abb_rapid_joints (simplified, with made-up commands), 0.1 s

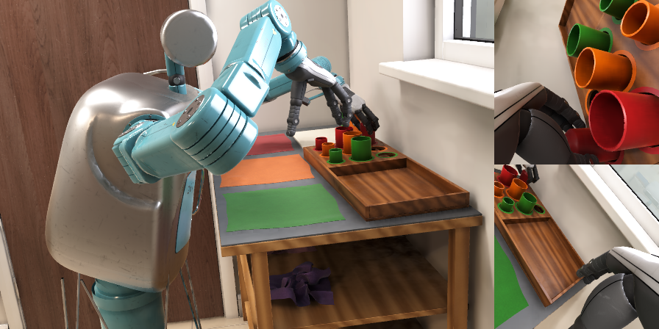R joints 137 58 -70 125 100 -86 42, 480 -180 218, 0 0 -100, 87 50 0, 96, tips 15 -12 123, 21 106 124, 4 106 125. L joints 89 66 -49 104 79 -64 -38, 656 335 83, 45 25 -86, -48 88 0, 34, tips 15 -21 124, 21 -69 125, 4 -71 126. Torso joints 71. Base. Camera 405 -1194 442, -6 96 -28, 100 4 -9
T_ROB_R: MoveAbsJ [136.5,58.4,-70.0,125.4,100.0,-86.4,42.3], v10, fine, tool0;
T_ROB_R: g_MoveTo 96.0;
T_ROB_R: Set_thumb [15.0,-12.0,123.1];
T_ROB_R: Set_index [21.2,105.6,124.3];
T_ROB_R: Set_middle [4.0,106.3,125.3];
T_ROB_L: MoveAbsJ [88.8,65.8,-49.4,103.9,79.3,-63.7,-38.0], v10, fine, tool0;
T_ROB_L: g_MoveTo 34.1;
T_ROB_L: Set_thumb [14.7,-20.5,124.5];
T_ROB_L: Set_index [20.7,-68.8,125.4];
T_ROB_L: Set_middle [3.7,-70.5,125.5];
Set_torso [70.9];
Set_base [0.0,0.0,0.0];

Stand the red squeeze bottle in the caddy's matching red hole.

T_ROB_R: MoveAbsJ [136.6,58.4,-70.0,125.3,100.0,-86.5,42.3], v10, fine, tool0;
T_ROB_L: MoveAbsJ [88.8,65.7,-49.3,103.7,79.5,-63.9,-38.1], v10, fine, tool0;
T_ROB_L: g_MoveTo 36.3;
T_ROB_L: Set_thumb [14.7,-19.1,124.6];
T_ROB_L: Set_index [20.9,-70.6,125.6];
T_ROB_L: Set_middle [3.5,-72.3,125.8];
Set_base [0.0,0.1,0.0];
